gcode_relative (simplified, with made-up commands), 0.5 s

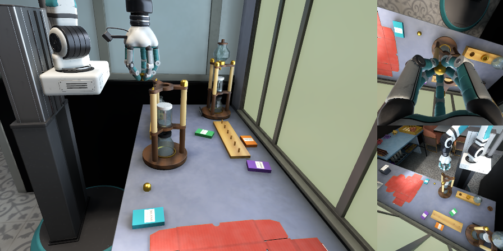R 329 -244 363, 0 0 -100, 70 72 -1, 22, tips 0 -19 147, 18 -6 146, 11 15 147, -11 15 147, -18 -6 146. Base. Camera 326 -981 531, 20 88 -43, 98 -20 4

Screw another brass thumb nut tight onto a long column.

G91 G1 X19.2 Y43.5 Z16.2 A-0.3 B0.3 C37.9 S7.1
